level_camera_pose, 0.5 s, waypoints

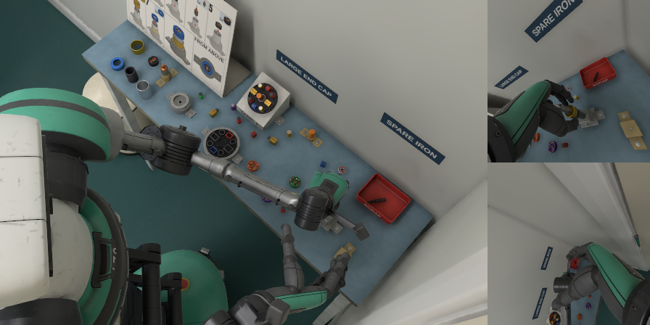R 95 788 203, 24 22 95, 84 44 -32, 96, tips 15 -12 123, 21 106 124, 4 106 125, -13 107 122, -28 104 102. L 170 1059 372, 1 100 -1, -52 0 -85, 33, tips 15 -22 124, 24 -71 125, 6 -71 125, -10 -40 66, -21 -39 59. Base. Camera 1166, -3 91 41, 100 3 0
R524697301524522595584544468096t500500500i500500500m500500500r500500500l500500500 L542765343501600499448500415033t500500500i500500500m500500500r500500500l500500500 B500500500

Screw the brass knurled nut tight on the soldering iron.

L542765343500600500461500408034
